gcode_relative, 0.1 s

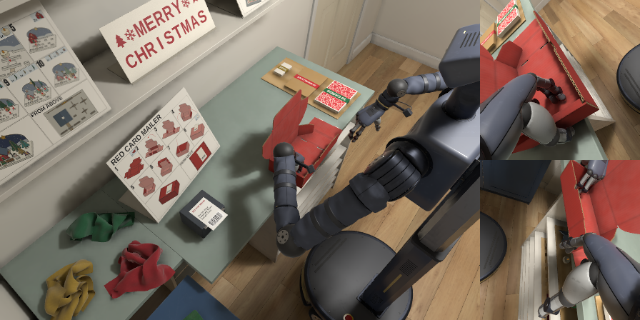R 316 -201 926, -3 -10 -99, 37 92 -10, 96, tips 16 -12 123, 24 106 124, 6 106 125, -10 40 66, -21 39 60. L 401 145 881, -2 13 -99, -17 98 13, 47, tips 15 -15 124, 24 -75 125, 6 -79 125, -10 -41 66, -22 -39 60. Base. Camera -44 852 2033, 44 -42 -79, -69 -73 0

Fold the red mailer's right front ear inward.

T2 G91 G1 X0.0 Y0.0 Z0.0 A0.0 B0.0 C0.0 S45.4
T2 M100 (index) 0.1 -2.1 0.1
M100 (base) -0.1 0.0 0.0
